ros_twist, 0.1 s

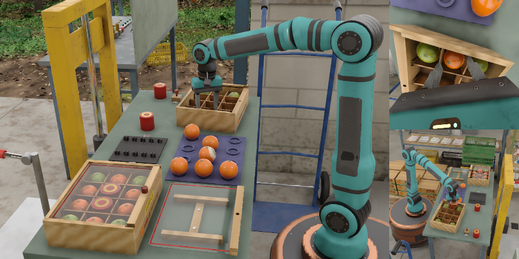R 603 -222 876, 0 1 -100, 87 49 0, 59. Base. Camera 225 1265 1570, 25 -85 -46, -96 -27 -2

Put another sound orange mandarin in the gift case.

twist: {linear: {x: 0.014, y: 0.057, z: 0.167}, angular: {x: 0.00, y: 0.00, z: 0.00}}
gripper: {position: 0.059}
cmd_vel: {linear: {x: 0.000, y: 0.000}, angular: {z: 0.00}}
